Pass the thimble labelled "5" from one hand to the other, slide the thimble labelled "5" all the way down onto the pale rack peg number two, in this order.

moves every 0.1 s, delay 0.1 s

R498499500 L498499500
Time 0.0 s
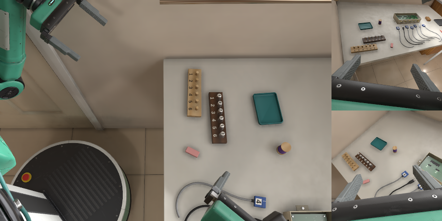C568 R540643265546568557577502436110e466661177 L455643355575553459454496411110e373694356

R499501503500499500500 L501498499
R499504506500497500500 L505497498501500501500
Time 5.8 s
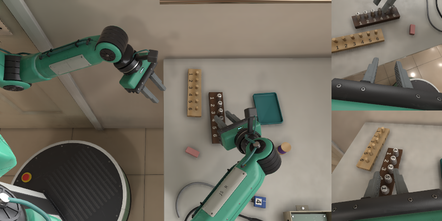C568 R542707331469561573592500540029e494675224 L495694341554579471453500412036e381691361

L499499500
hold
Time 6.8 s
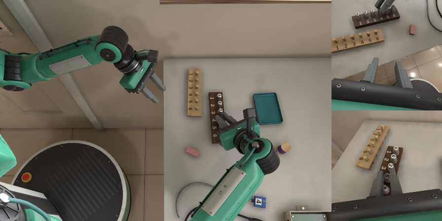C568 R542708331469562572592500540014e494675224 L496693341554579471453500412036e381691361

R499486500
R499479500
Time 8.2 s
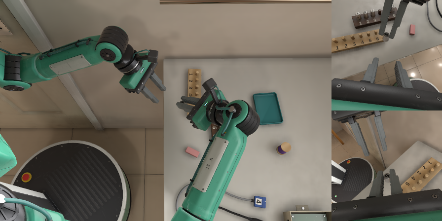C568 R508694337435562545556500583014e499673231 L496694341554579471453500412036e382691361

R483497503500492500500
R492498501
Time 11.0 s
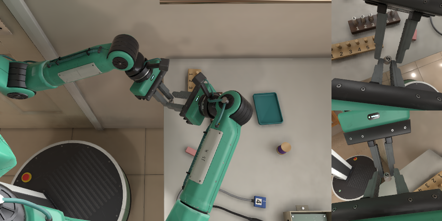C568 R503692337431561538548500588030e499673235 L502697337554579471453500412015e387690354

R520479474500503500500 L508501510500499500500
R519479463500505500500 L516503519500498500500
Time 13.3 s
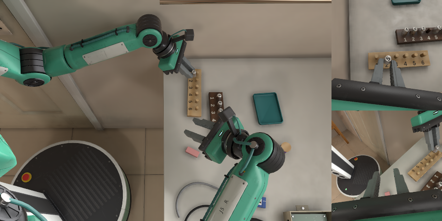C568 R515679312437562547559499580030e499664210 L521703365559579483473500404015e399683361

L507507497
L507510498501499500500
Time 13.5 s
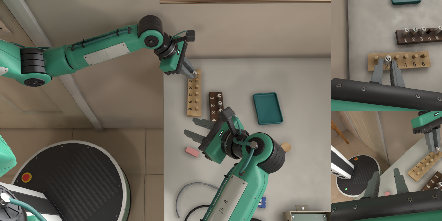C568 R515679312437562547559499580030e499664210 L523704365559579483473500404015e400683361

L504512499
L500513500500500499500
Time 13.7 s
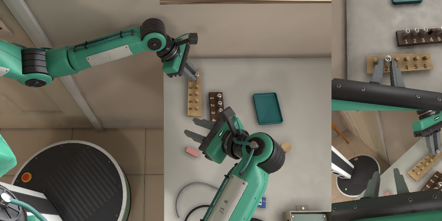C568 R515679312437562547559499580030e499664210 L524707365559579484473500404015e401682360

L498511500
L498506500
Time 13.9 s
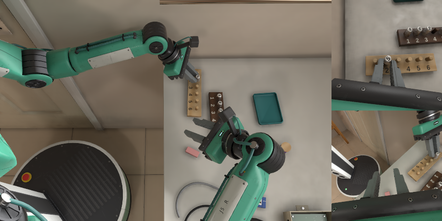C568 R515679312437562547559499580030e499664210 L525710364559579484473500404015e401682359

L499502500
L499500500
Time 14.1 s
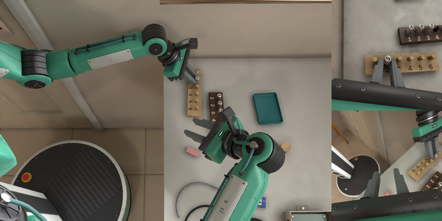C568 R515679312437562547559499580030e499664210 L525712364560579484473500404015e401683359

hold
hold
L499500500500500500510
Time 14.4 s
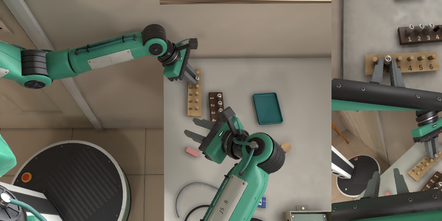C568 R515679312437562547559499580030e499664210 L525712364560579484473500404015e401683359

L499500500500500500504
hold
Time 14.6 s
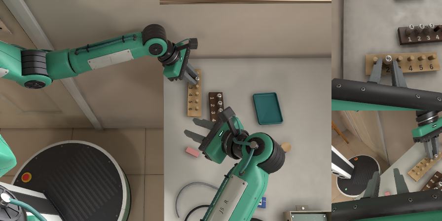C568 R515679312437562547559499580030e499664210 L525712364560579484473500404025e401683359

hold
L497498500
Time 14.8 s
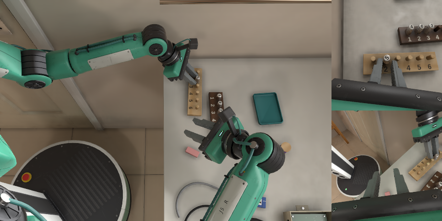C568 R515679312437562547559499580030e499664210 L525712364560579484473500404019e401683359

L494493500
L489484500e494503505
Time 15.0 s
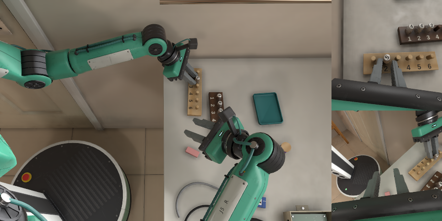C568 R515679312437562547559500580030e499664210 L524712364559579484473500404019e400683359

L483475500e491504506
L479471499e491504504
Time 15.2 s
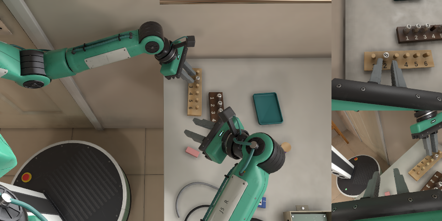C568 R515679312437562547559500580030e499665210 L522708364560579484473500404019e399684360

L479471500e492503503
L484477500e495502503
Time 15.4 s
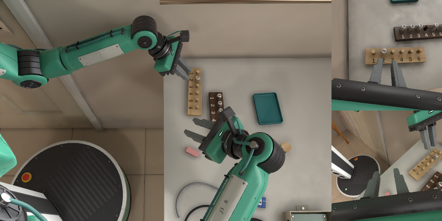C568 R515679312437562547559499580030e499664210 L517701364560579484473500404019e396685361

L490485500
R499499500 L495493500
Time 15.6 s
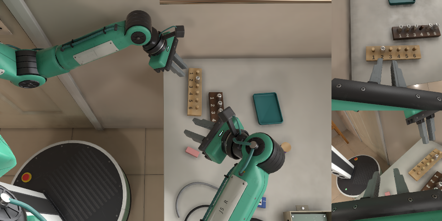C568 R515679312437562547559499580030e499664210 L514697364560579484473500404019e394686361

L498497500
hold
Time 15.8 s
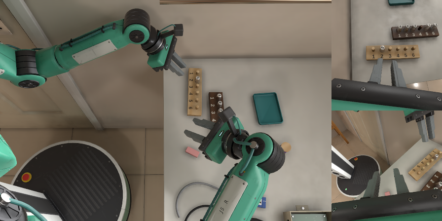C568 R515679312437562547559500580030e499665210 L514696364560579484473500404019e394686361

hold
hold
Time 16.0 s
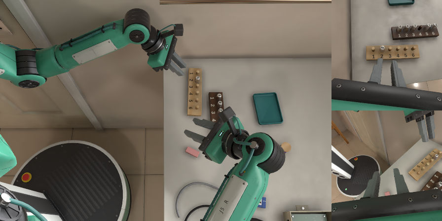C568 R515679312437562547559499580030e499664210 L514696364560579484473500404019e394686361

hold
hold
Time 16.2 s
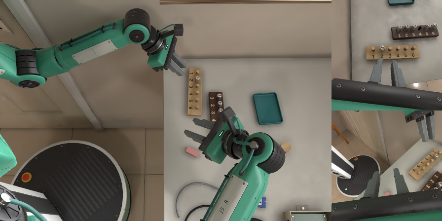C568 R515679312437562547559499580030e499664210 L514696364560579484473500404019e394686361

hold
hold
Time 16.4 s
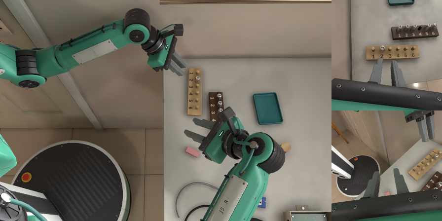C568 R515679312437562547559499580030e499664210 L514696364560579484473500404019e394686361

done
